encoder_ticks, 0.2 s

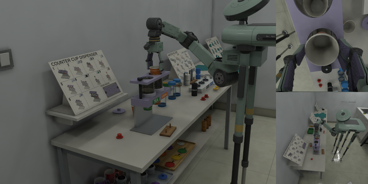R joints 27 120 -64 98 -55 108 4, 576 222 342, 0 0 -100, 98 -18 0, 68. Torso joints 606. Base. Camera -198 1611 682, 52 -80 -29, -85 -53 -4
2356,3415,1320,3164,1425,3273,2094,68,606,0,0,2048

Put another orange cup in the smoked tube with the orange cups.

2361,3400,1310,3191,1414,3255,2102,68,606,0,0,2048
